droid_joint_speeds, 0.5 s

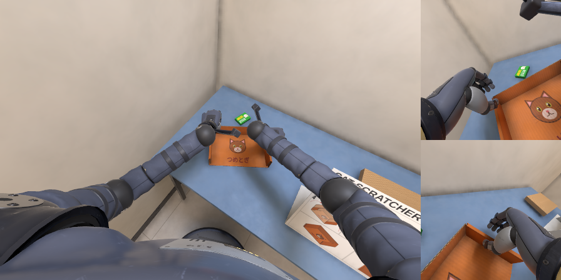R joints 42 12 -65 62 0 -86 130, 620 -161 80, 31 3 -95, 29 -95 6, 30, tips 15 24 124, 21 69 125, 4 69 125, -13 70 122, -27 72 110. L joints 20 15 -42 91 -17 -56 61, 596 81 142, 33 -10 -94, -94 -13 -31, 26, tips 15 -26 124, 21 -67 125, 4 -67 125, -13 -68 122, -27 -69 109. Torso joints 852. Base. Head 12 57. Camera 118 15 770, 53 11 -84, 21 -98 0

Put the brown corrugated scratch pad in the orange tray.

[0.07, 0.00, 0.10, 0.00, 0.18, -0.09, -0.21, 0.68, 0.000, 0.000, 0.000, 0.000, 0.000, 0.000, 0.000, 0.000, 0.000, 0.000, 0.000, 0.000, 0.000, 0.000, 0.000, 0.00, 0.00, 0.00, 0.00, 0.00, 0.00, 0.00, 0.73, 0.000, 0.000, 0.000, 0.000, 0.000, 0.000, 0.000, 0.000, 0.000, 0.000, 0.000, 0.000, 0.000, 0.000, 0.000, 0.001, 0.000, 0.000, 0.000, 0.00, 0.00]
